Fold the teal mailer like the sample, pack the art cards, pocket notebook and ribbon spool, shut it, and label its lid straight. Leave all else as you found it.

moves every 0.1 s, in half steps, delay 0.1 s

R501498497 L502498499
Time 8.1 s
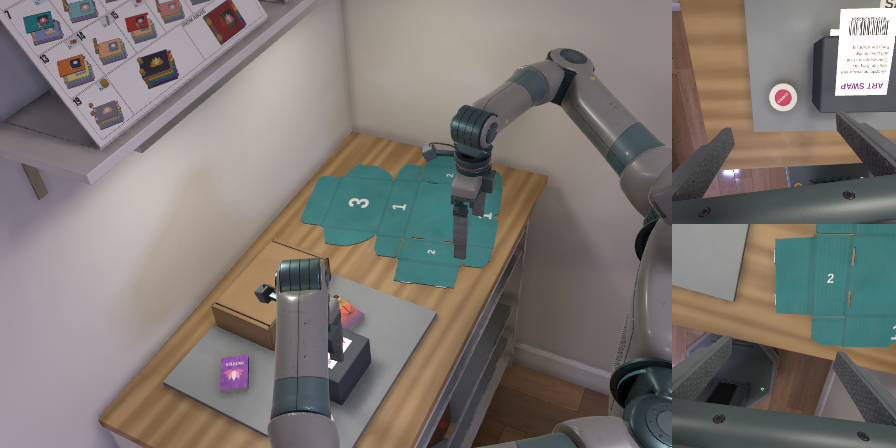C540 R547749526500600500540500592128e605694586 L470752436500600500540500592128e480696352

R506496474490504498500
R512492436473510492500
R521480385450520484500
R526458339428532474500e481520495
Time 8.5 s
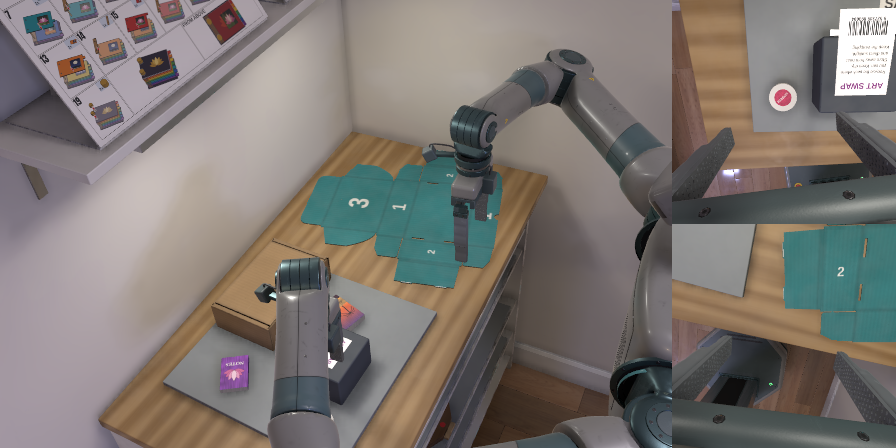C540 R548748520502600492543506590128e605694586 L470752436500600500540500592128e480696353

R525430312416542466500e479524496
R517400302409550458500e479526496
R501370311408556452500e476528495
R482346328408560445500e479530496
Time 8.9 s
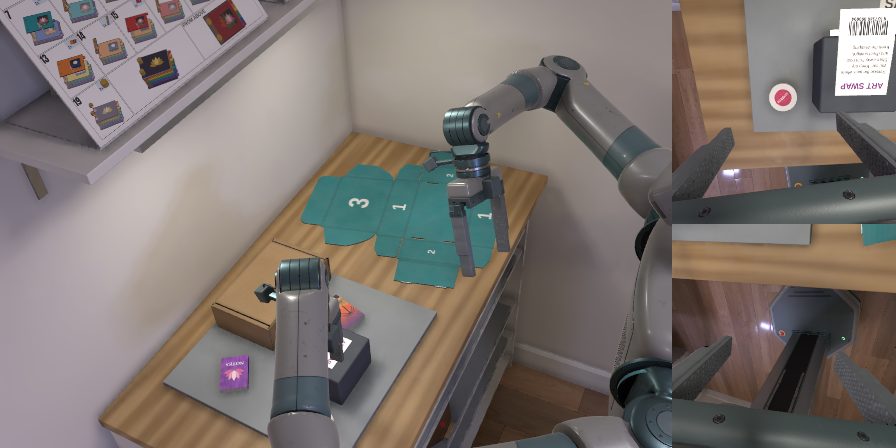C540 R551738492512585449565532569128e602697585 L470752436500600500540500592128e480696353

R457330351409566438500e481528495
R433318376411568433500e481528495
R402314407414570430500e481524495
R378316436415572427500e482520494
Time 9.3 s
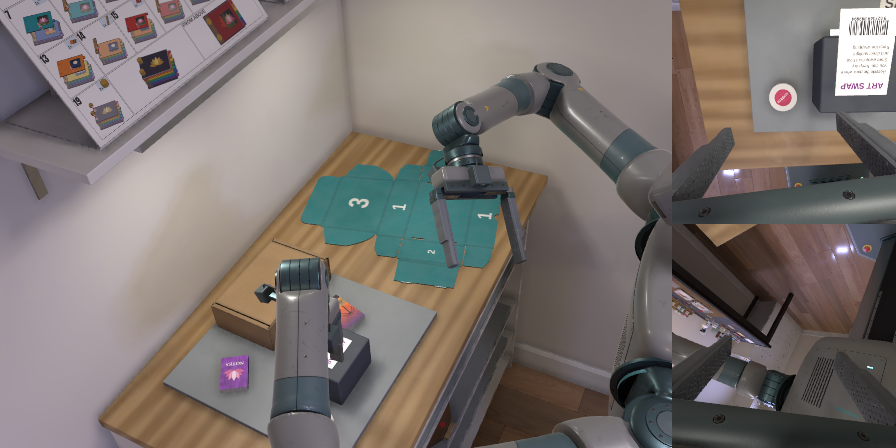C540 R544712468509547412593528525128e598700584 L470752436500600500540500592128e480696353

R353330470419574426500e488514496
R335346500423574424500e488508496
R320368530424574423500e490500498
R311390555425574425500e490486496
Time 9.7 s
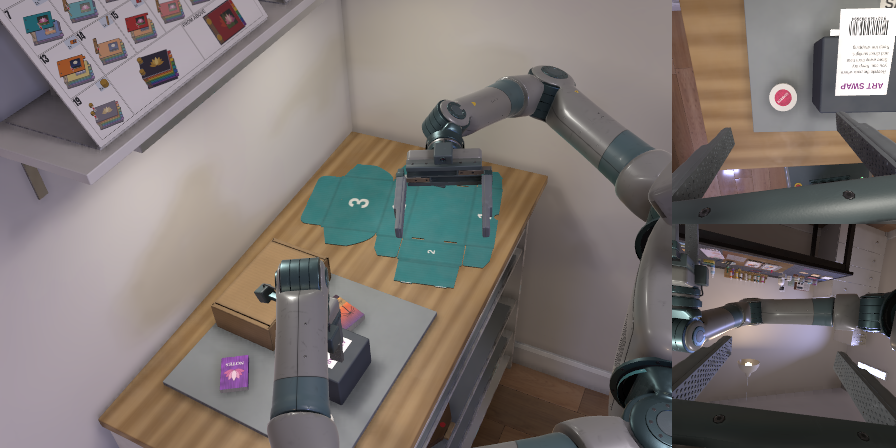C540 R521686463482508402598489481128e596701584 L470752436500600500540500592128e480696353

R307416583427576424500e491478495
R310440606428576426500e494472496
R317464627427576429500
R328484644426576431460
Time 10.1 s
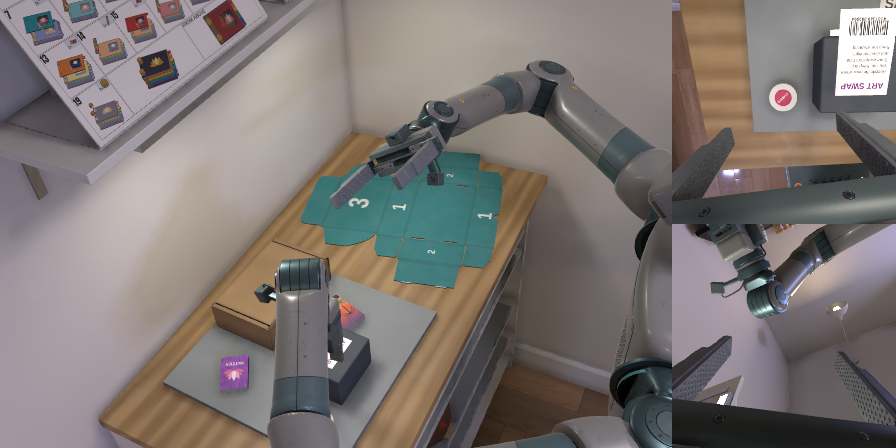C540 R491673475444488418570441461128e594698583 L470752436500600500540500592128e480696353

R342508662426576431460e490462491
R358532674424576432460e486460488
R379562681421576431460e487468490
R400588685419578430460e482472488
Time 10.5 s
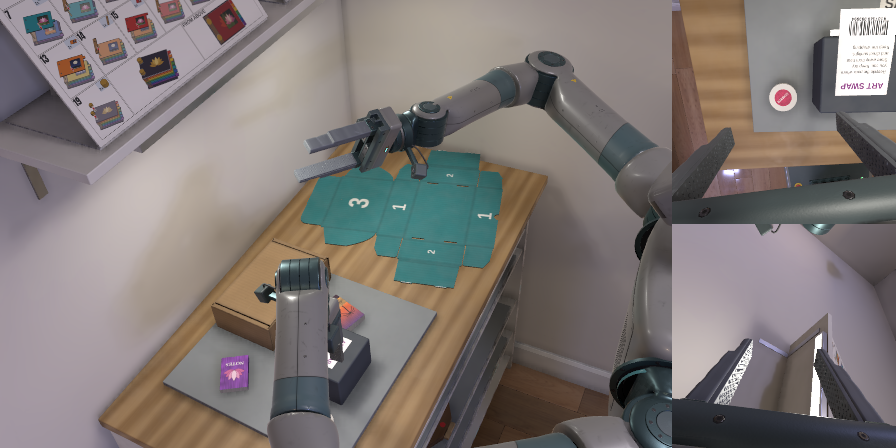C540 R466674500412489453526407473065e593692582 L470752436500600500540500592128e480696353

R430616679417580426460e483478490
R459640671416582424462e480480489
R496664651417580420500e479480487
R530684628418580417500e477482486
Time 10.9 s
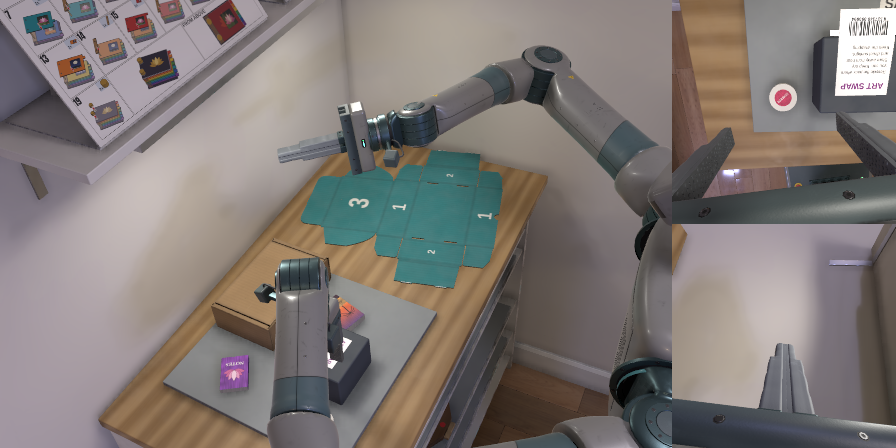C540 R454692528401515493484403516000e591688580 L470752436500600500540500592128e480696353

R567692598421578414500e477482486
R600694567425576410500e478488488
R631684534431572408500e478490488
R658668503436568405500e475492487
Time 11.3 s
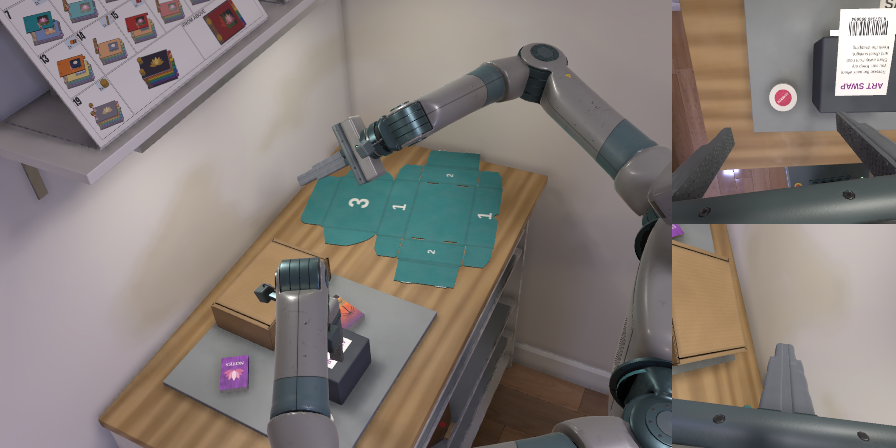C540 R463722544421560515463434565000e589686579 L470752436500600500540500592128e480696353

R680644479442564403500e475494487
R697616457449558400500e475494487
R692580450458548405500e478494488
R671546448468538418500e480496489
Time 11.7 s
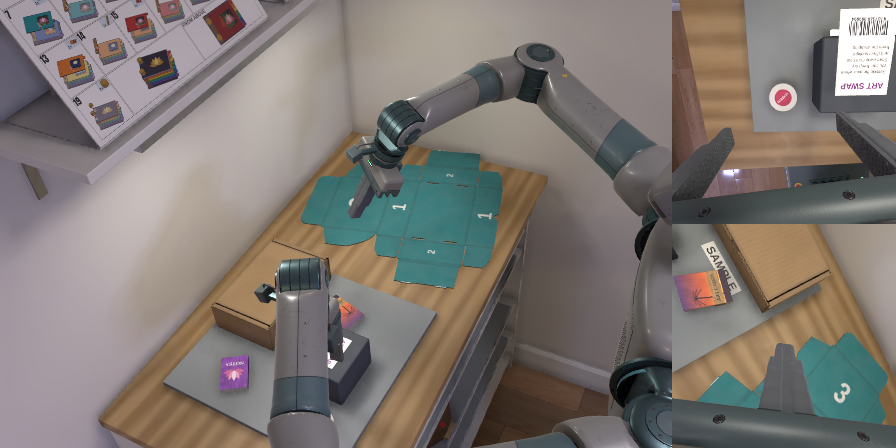C540 R491745542467594510468479592000e587685578 L470752436500600500540500592128e480696353

R626520460477524440500e483496490
R574506475487514464500e486500493
R536500487
hold
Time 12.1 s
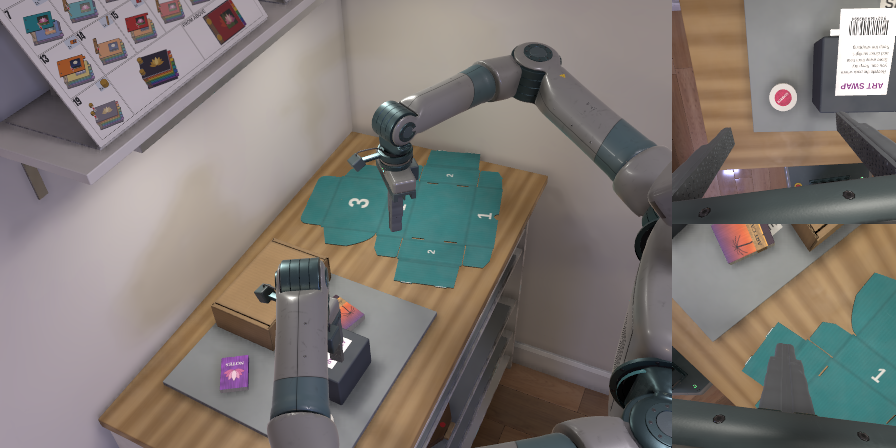C540 R509749536498600501478499597000e585684577 L470752436500600500540500592128e480696353

hold
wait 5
R504498498
hold
hold
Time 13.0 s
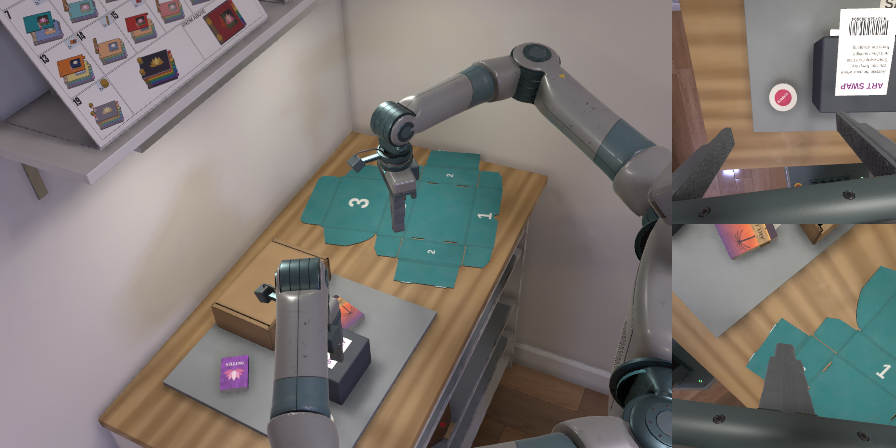C540 R510750535500600500478500598000e585684576 L470752436500600500540500592128e480696353

hold
B500500499
B501503492
B503507480
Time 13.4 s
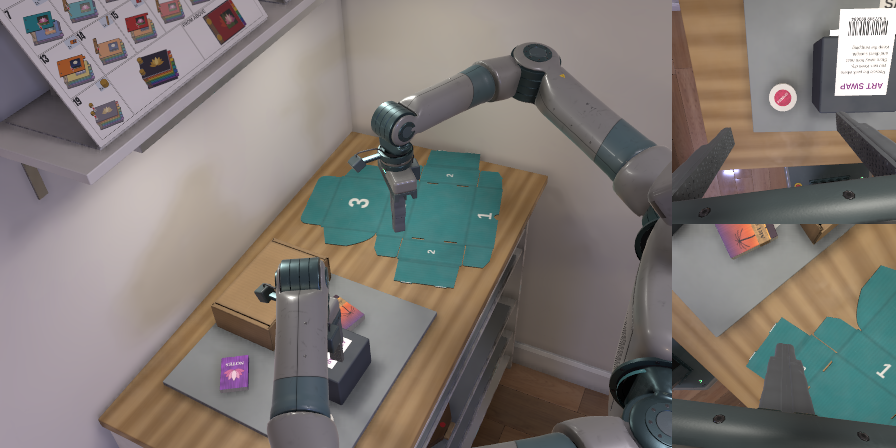C540 R511750536500600500478500598000e585684577 L470752437500600500540500591128e480696353

B506512466
B508517454
B509521444
B511523436
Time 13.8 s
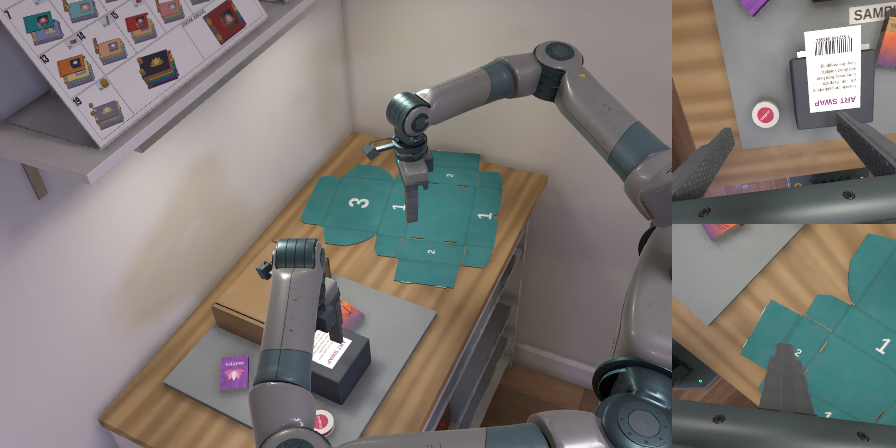C540 R520750544500600500490500599000e596684576 L468752450500600500551500586128e470696363

B512524430
B512526426
B512526426
B513525428
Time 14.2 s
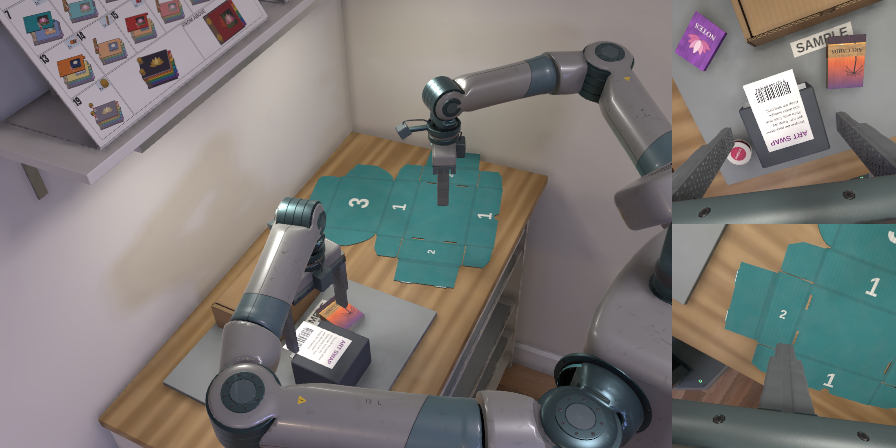C540 R539750556500600500511500599000e620684571 L468752476500600500568500573128e452696389

B512523433
B510521440
R502498499 B508518450
B506514461
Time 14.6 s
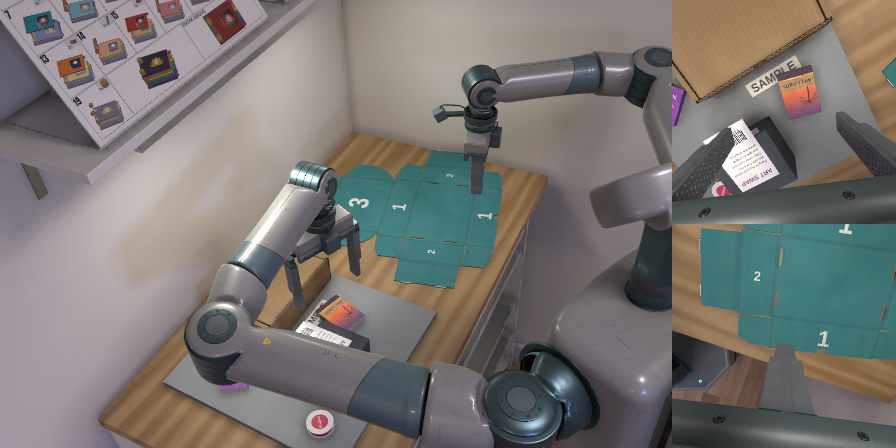C540 R558750563500600500531500595000e642684562 L473752498500600500581500559128e440696418

B504509473
L501498497 B502504487
hold
hold
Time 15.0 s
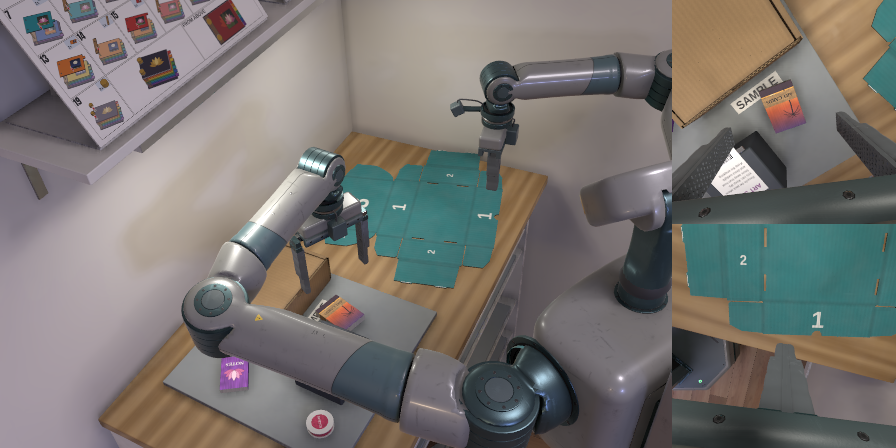C540 R565750565500600500537500593000e650684557 L476752506500600500585500553128e437696431

hold
hold
R517518534500496500500 L528502530501490502500
R534540570500490500500 L558506560503478503464
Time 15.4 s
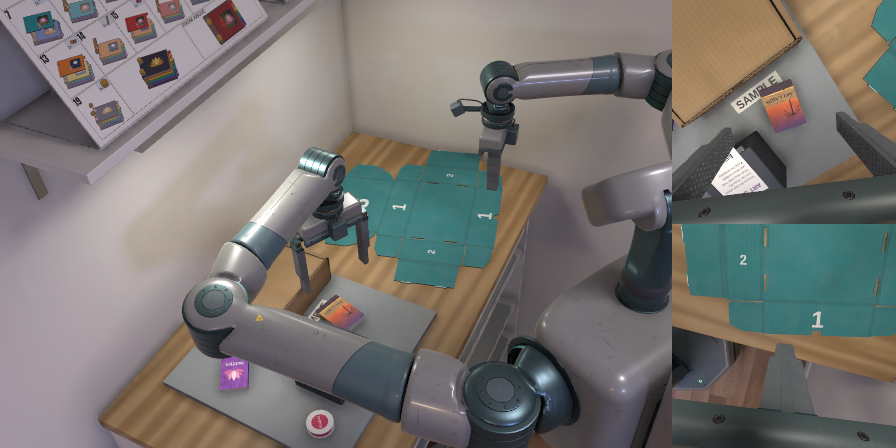C540 R565750565500600500537500593000e650684557 L476752506500600500585500553128e437696431

R549558601500486500500 L583510589504470505500
R556566613500484500500 L594510599504468505500
R556566618500484500500e519542503 L595510601504466505500
R553560610500484500500e510536502 L593510598505466507500
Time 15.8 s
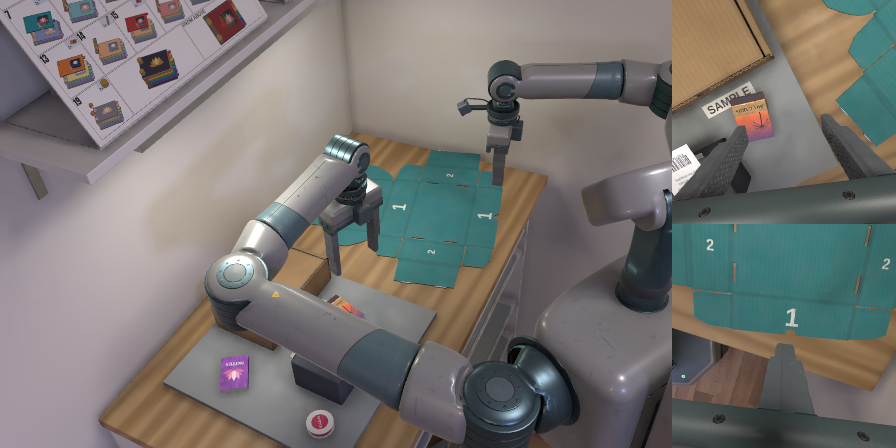C540 R572759581500600499530501595000e654690557 L488753519498600501575501566092e444696444

R540542579 L593510598505466507500e589494610
R522522543 L591510598505466507500e593494602
R509508516 L591510598506466504500
L591510598506466504500
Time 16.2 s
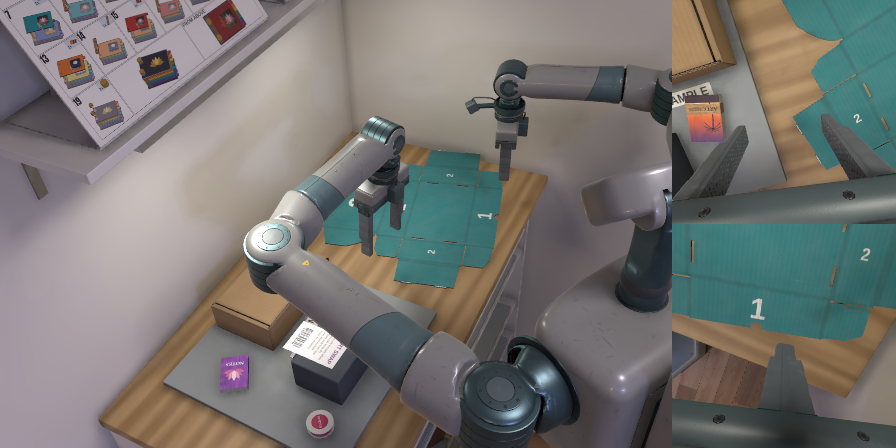C540 R578765593500600499524501597000e655694558 L502755536494600502561502579092e457695462

L591512598506466504500
L591512598507466506500
L591512598507466506500
L591510598507466506500e639502578
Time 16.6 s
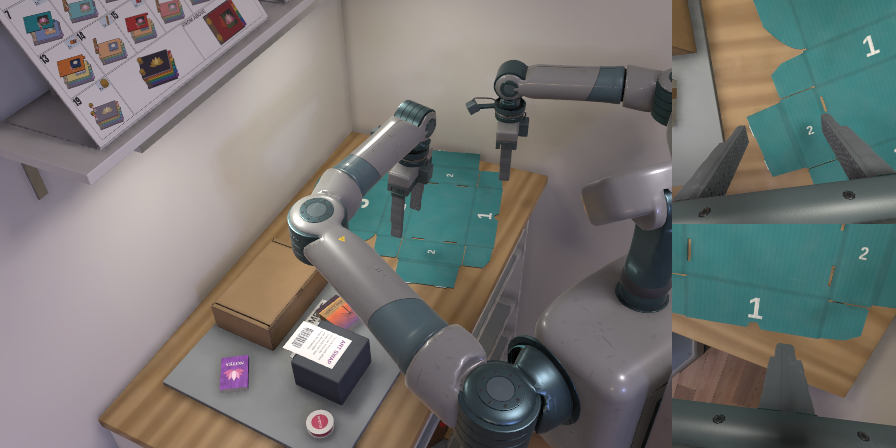C540 R578766593500600499524501597000e656694558 L517758552491600502545502589092e474695477

L591510598507466506500
L586508592507468506500
L564506564506476504500
L534502535
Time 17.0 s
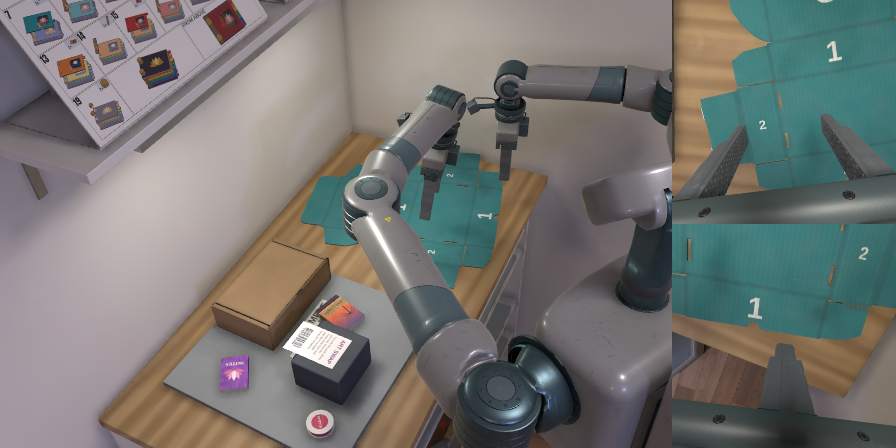C540 R578766593500600499524500597000e655694558 L531759568487599502528501596092e497696489

hold
hold
hold
hold
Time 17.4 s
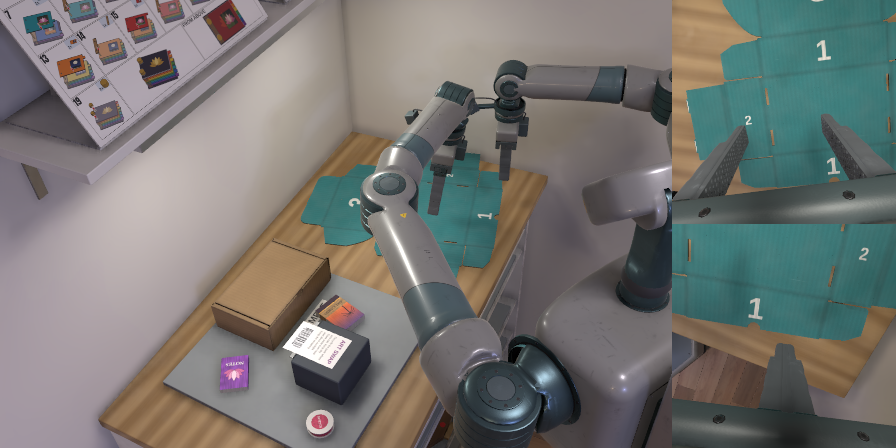C540 R578766593500600499524500597000e655694558 L534760571487599503524500597092e505696492

L501498497500500500500
L500498496
R498496496
hold
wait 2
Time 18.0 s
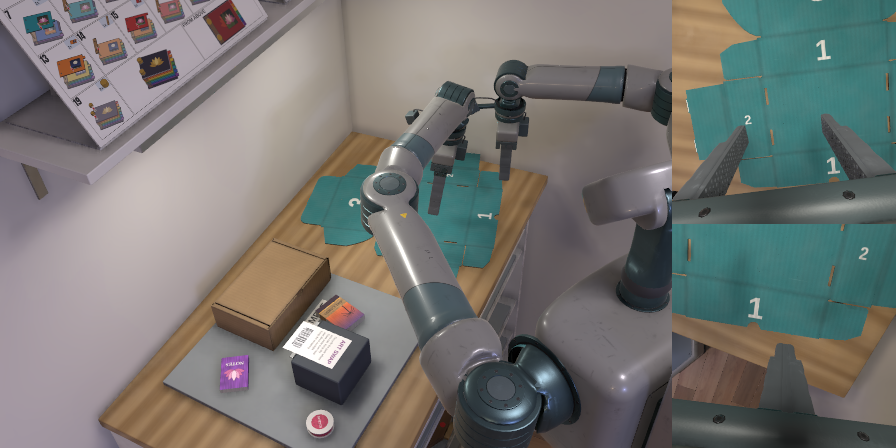C540 R578766593500600499524501597000e655694558 L534760571486599503524500597092e505696492

R515506479503500507500 L509542501500502500500
R529516462505500513500 L517586504
R544524449505500517500 L526624504500504500500e531572511
R547528446506502519500 L528632505
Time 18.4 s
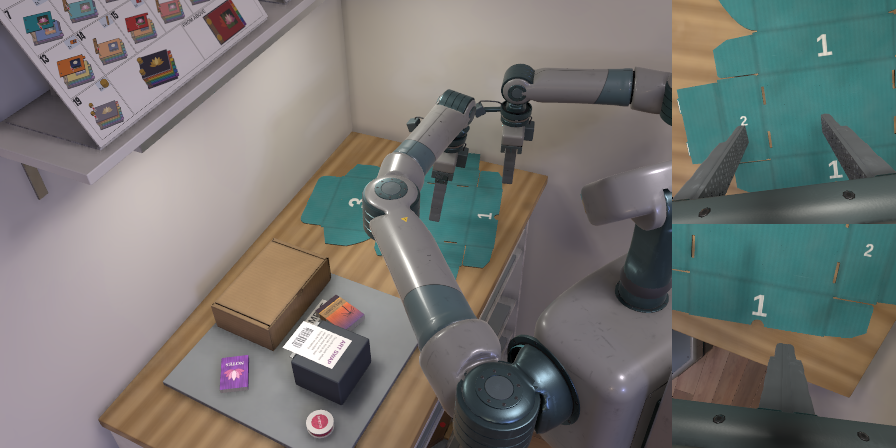C540 R581767590496600501524500597000e660695557 L535768571487599503525500597092e506699492

R545528442504502520500 L522620501
R544526440504502520500 L513598499502502499500
R544526440504500520500
R547526441504500520500 L503522497
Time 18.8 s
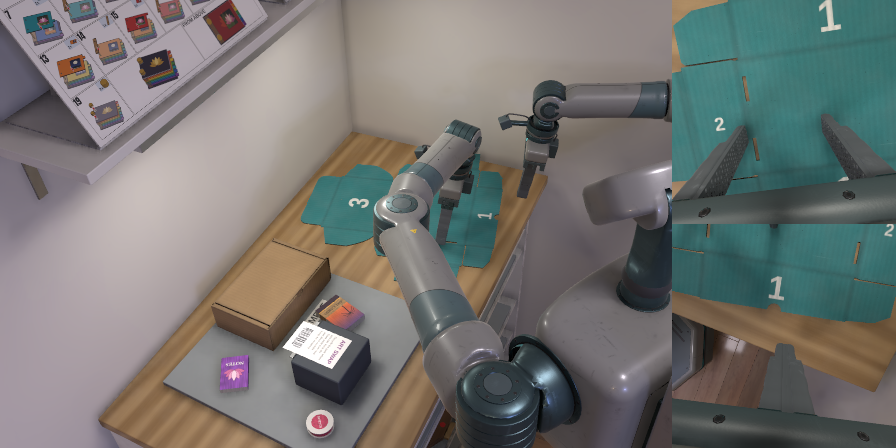C540 R588772582486599504525499597000e676699552 L539785572486599503526500597092e510711493

R546530444504502520500 L509516485
R547532446504502520500 L520516474
R546528444505502522500 L531516459
R544524445504502520500 L543516447
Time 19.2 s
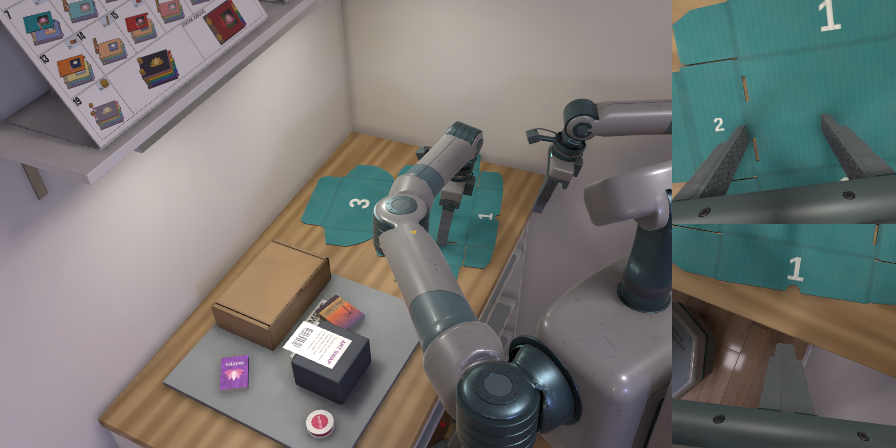C540 R596777573475596507526500597000e692704545 L540785571486599504526500597091e510711493

R532516458 L549516441
R518508475501500508500 L550516438e481506497
Re512496493 L550518438
L548518439
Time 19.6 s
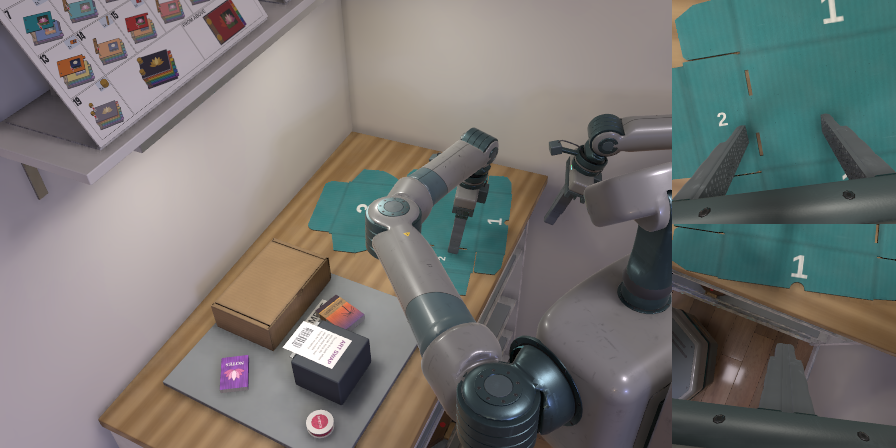C540 R600780567467594509527500596000e703707537 L546785563485599504527500596091e506711492

L550518438
L549518441
L539516453
hold
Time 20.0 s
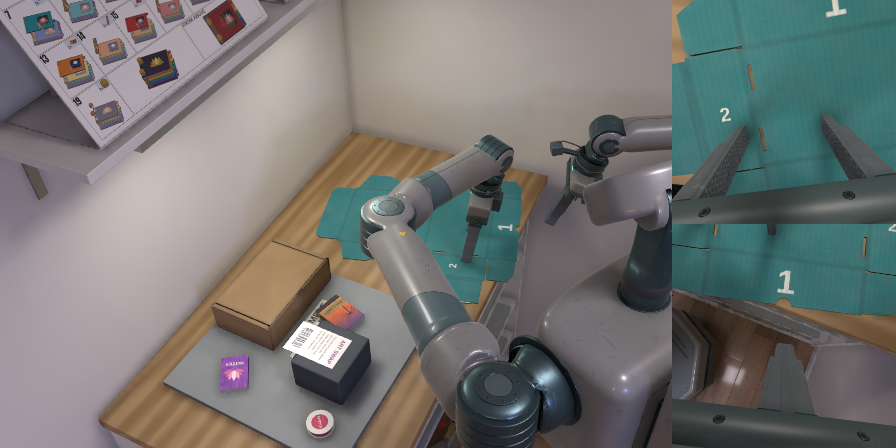C540 R601780567467594509526500596000e704706537 L553785555486599504526500596091e504710492

hold
hold
L506516489
hold
hold
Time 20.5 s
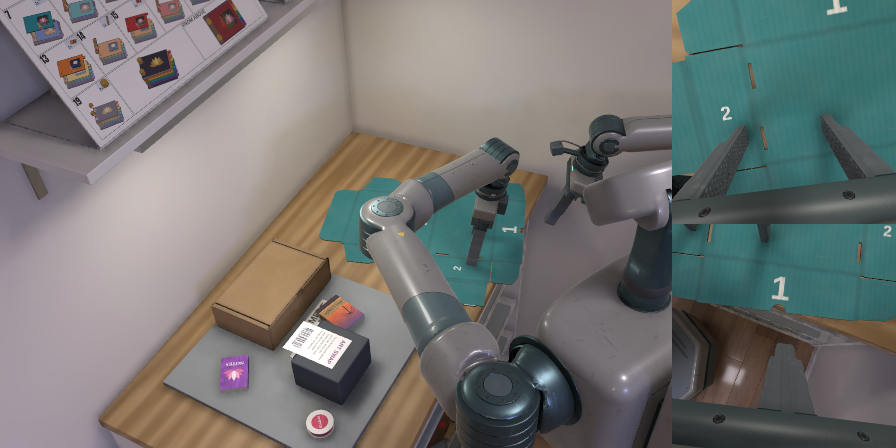C540 R601780567467594509526500596000e704706537 L555785553486599504526500596092e503710491

L512516482
L519516473
L527516465
L530518463
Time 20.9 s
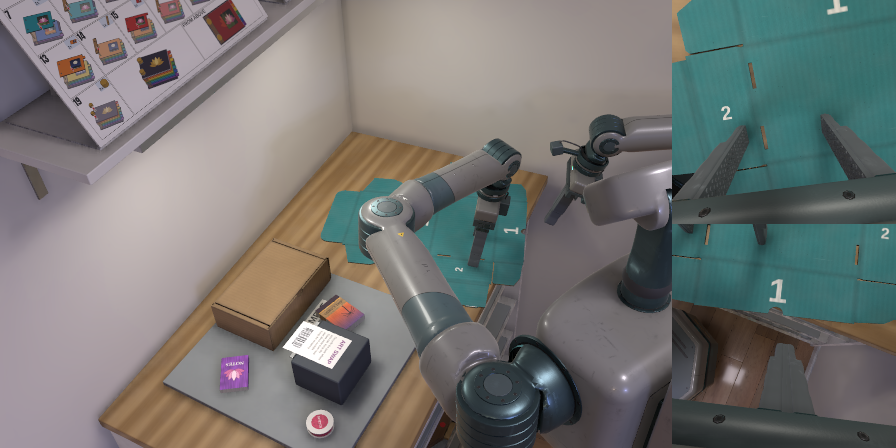C540 R601780567467594509526500596000e704706537 L556785552486599504526500596091e503710491

L524518470
hold
hold
hold
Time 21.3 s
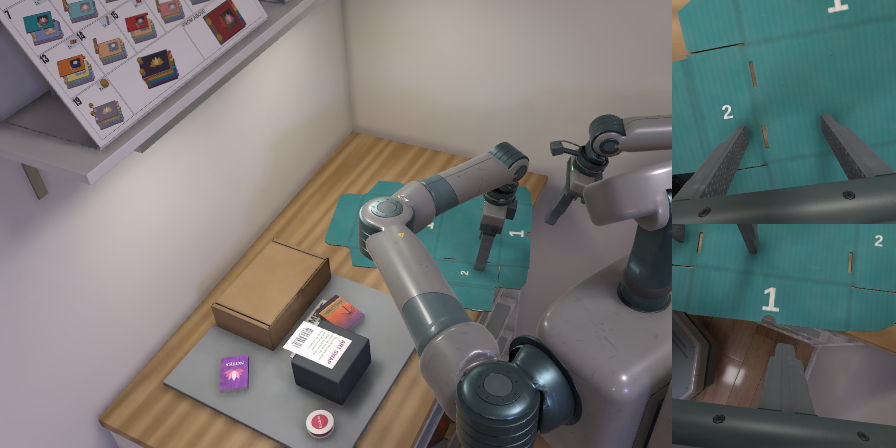C540 R601780567467594509526500596000e704706537 L558785549486599504526500596091e503711491

hold
L506494489
L502476495498500496500
L484472518495500487500
L461474547491498478500
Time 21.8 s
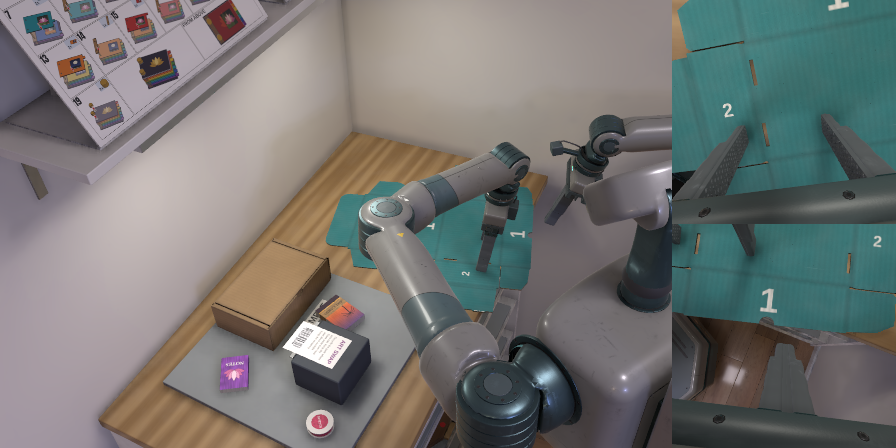C540 R601780567467594509526500596000e704706537 L559785548487599503527500596092e503711491

L445484566488496470500
L441494577486496467500
L441496577486496467500
L446498573487496469500
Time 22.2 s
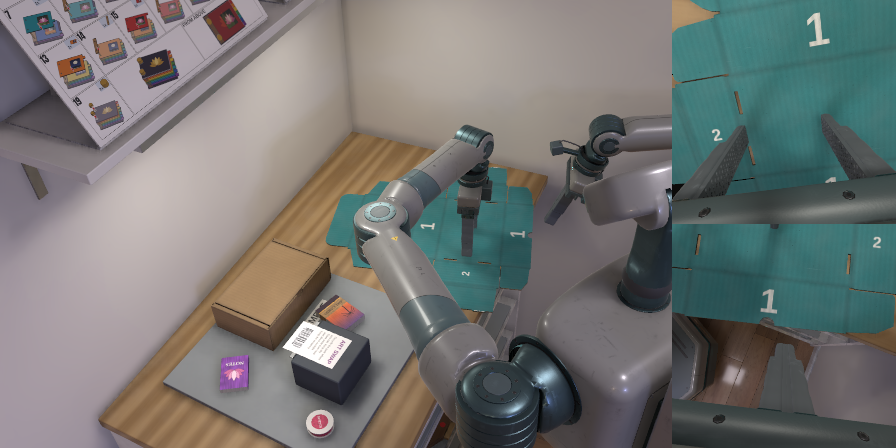C540 R601780567467594509526500596000e704706537 L551782559502600496525504597092e501712491

R495514504500498500500 L457508553492498475500
R486534512500494500500 L475524528
R475552517 L490536508
R468560516 L503536497
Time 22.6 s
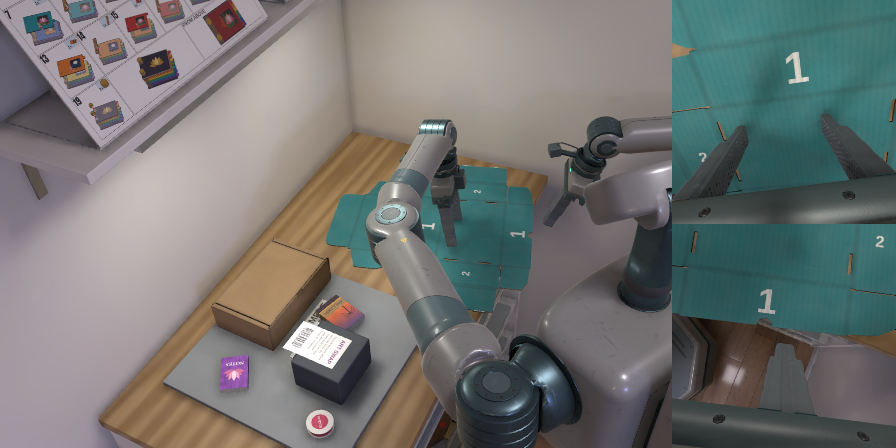C540 R600783568467594508525500597000e703706537 L545784567516598491524505597092e507715492

R467548509 L505528491
R468532507 L503528492
R473504507
R479480507 L503526492
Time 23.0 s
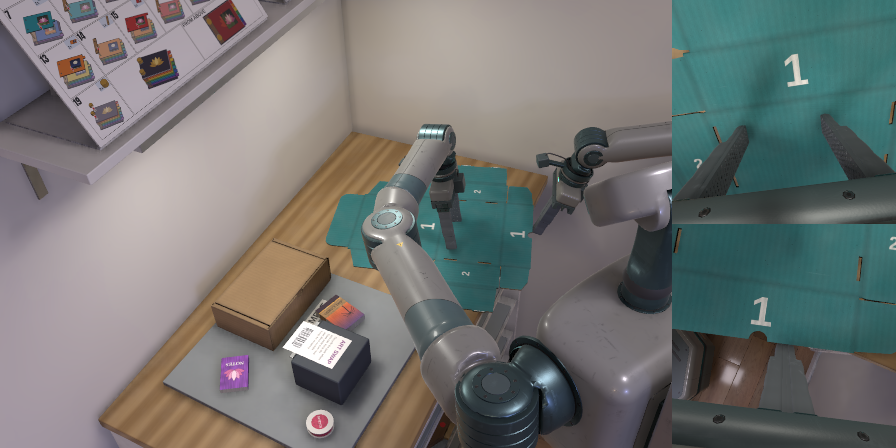C540 R594790570467594508524500597000e697709541 L545785567516599494524502597091e505717491

R478458509
R473442513
R461434525502498504500
R446430536502498506500e464474522 Le532510508
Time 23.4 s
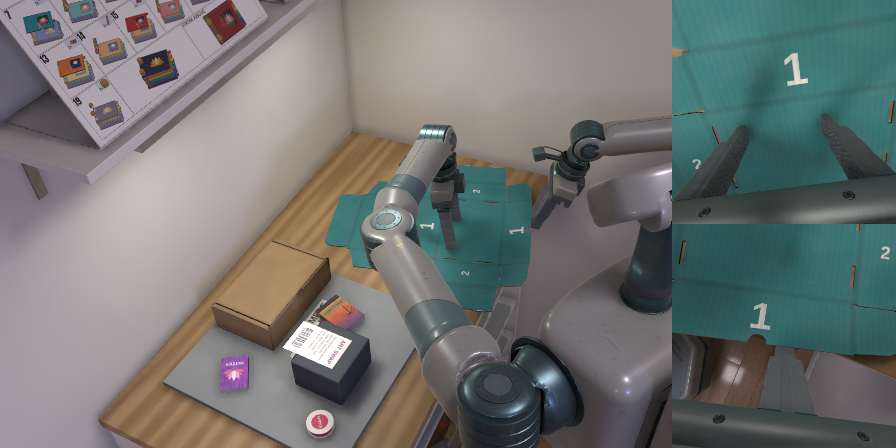C540 R593785571468594508524500597000e695708543 L545785568515599496523501597091e505717491

R437438550504500509500
R432452565504500514500
R431474572506500519500
R426492577507500523500
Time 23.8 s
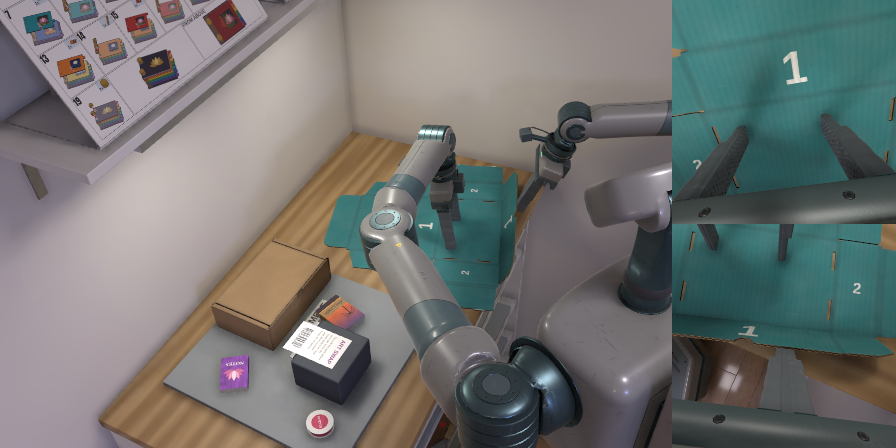C540 R583776579464593508523500597000e689705547 L545785568516599496523501597092e504717491

R425514564507500523500
R426532551506500519500
R441550531504500514500e462524518
R465562519e472526512 Le534510509
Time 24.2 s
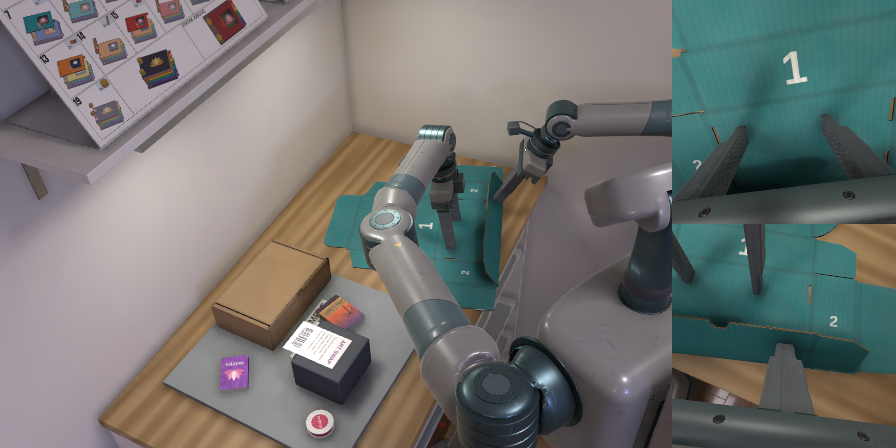C540 R572779588454588510523500597000e683708550 L545785568516599496523501597092e504717491

R483554511
hold
R501522508499502492500
R514486507497502482500
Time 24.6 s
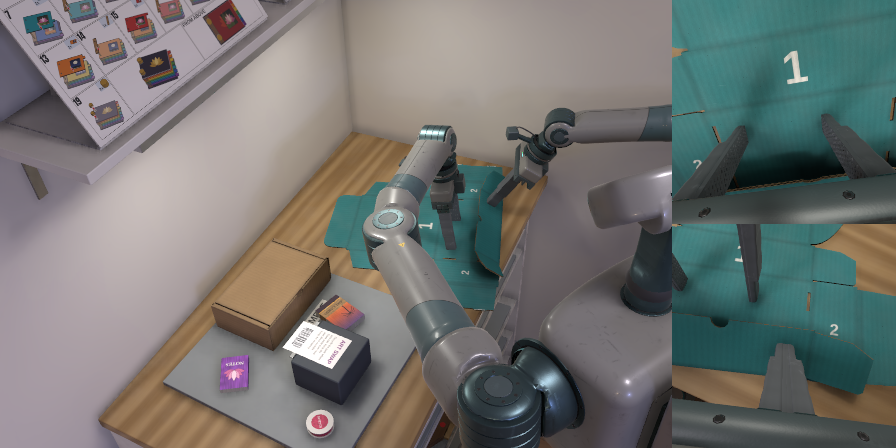C540 R570781589449585511522500597000e681710550 L545785568515599496523500597093e505717491

R540462507494502470500
R569446510492502460500
R592452512491502454500
R604472515491502452500e481454506
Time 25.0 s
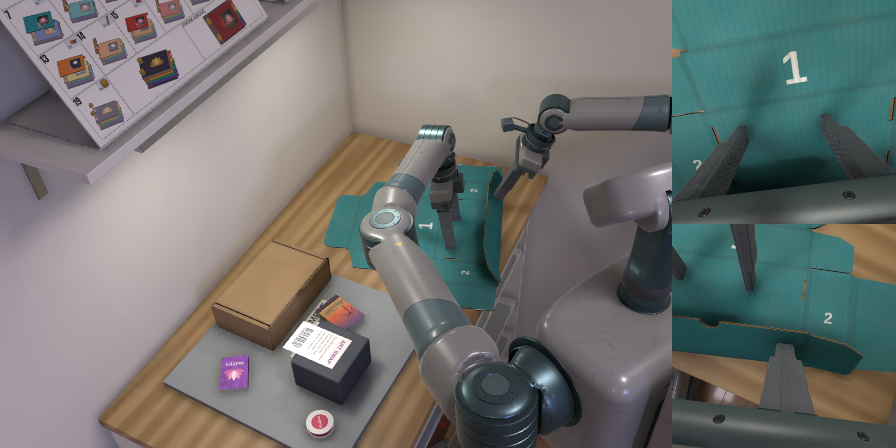C540 R576776590463593508523501597000e679706551 L545785568516599496523501597091e504716491

R585488512492502460500e481468506 Le532510508
R556496509494500474500
hold
hold
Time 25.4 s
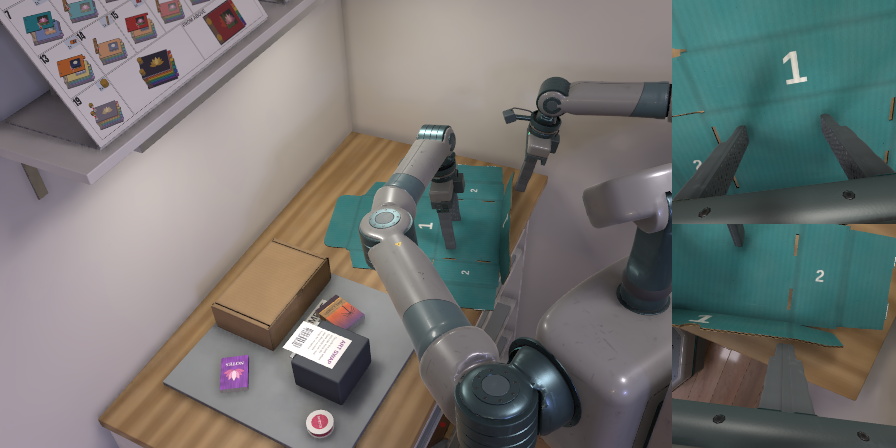C540 R589774592482598504523500597000e677701552 L545785568516599496523501597091e504716491

hold
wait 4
R498502501
hold
hold
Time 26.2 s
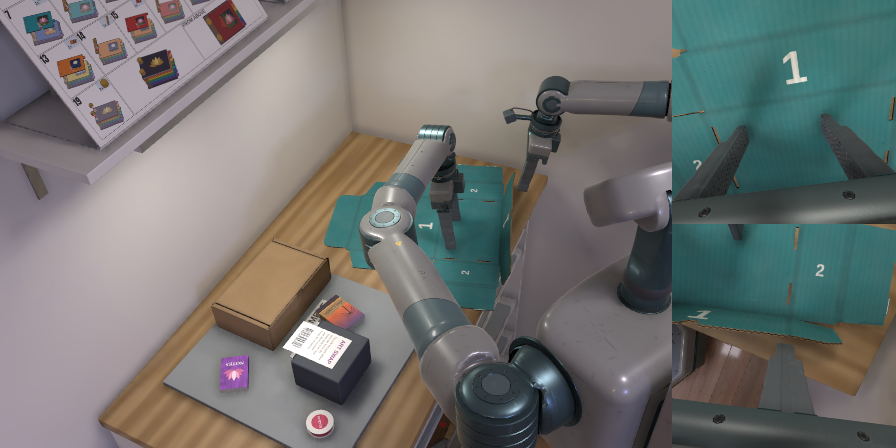C540 R589774592483598504523500597000e677701552 L545785568516599496523501597091e504716491

hold
R508520525489498483500
R512536549480494467500
R484540572478494468500
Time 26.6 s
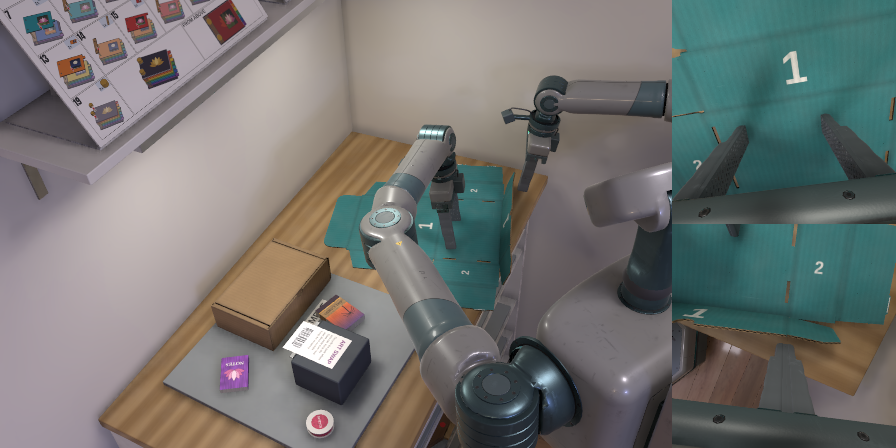C540 R590776594487599501523502597000e675701553 L545785568515599496523501597092e504716491

R448532578
R424522562
R417520539
R414516508e409508510 Le534516508
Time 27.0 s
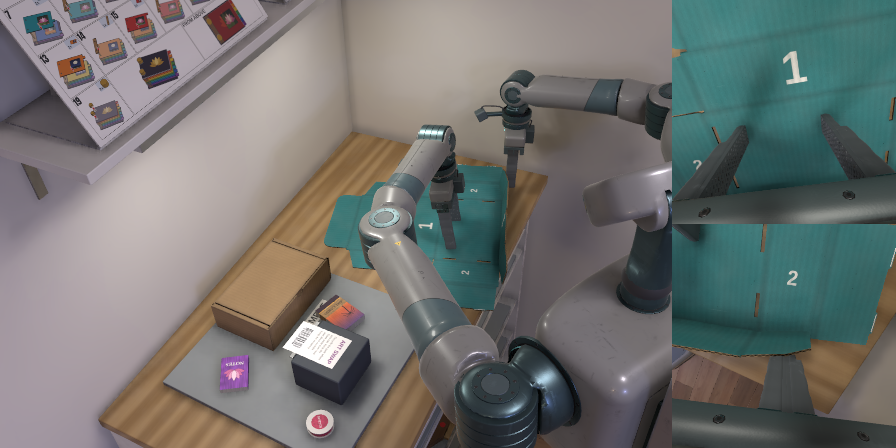C540 R583781605498600492521508597000e653703559 L545785568516599496523501597092e504716491

R414516482e429506506
R424516458e451504503
R431516438499500503500e473508503
R449518424494500502500e494508500 Le532512508
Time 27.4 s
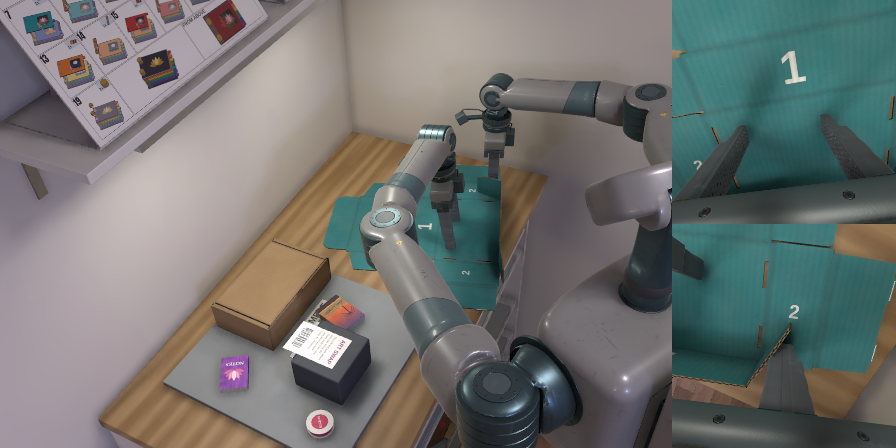C540 R572782604499600493521507597000e642703560 L544785568515599496523501597091e504716491

R468520418e513510499
R490518420494500500500e525506498 Le534512509
R515502437494500502500
R525498451493500503500
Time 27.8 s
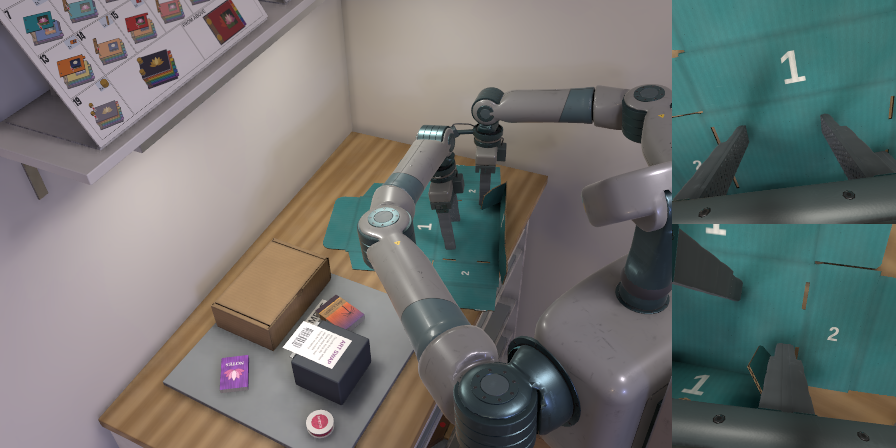C540 R567784592498600490521510597000e642704560 L544785568516599496523501597091e504715491

R526498463493500503500
R517498478
hold
hold
